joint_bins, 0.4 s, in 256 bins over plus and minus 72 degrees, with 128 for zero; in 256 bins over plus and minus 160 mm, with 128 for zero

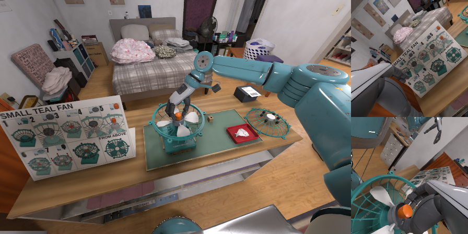R joints 99 39 -91 85 122 -68 -59, 510 -125 190, -1 0 -100, -15 99 0, 32, tips 15 23 124, 24 71 126, 6 71 125. L joints -5 64 68 138 89 -111 24, 300 426 317, 0 0 -100, -100 0 0, 96, tips 15 12 123, 21 -106 124, 4 -106 125. Torso joints 273. Base. Head -14 46. Camera 160 -20 550, 68 -17 -72, -25 -97 0

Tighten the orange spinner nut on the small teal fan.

128 94 127 80 132 70 47 85 128 128 128 128 128 128 128 128 128 128 128 128 128 128 128 128 255 128 128 128 128 128 128 128 128 128 128 128 128 128 128 128
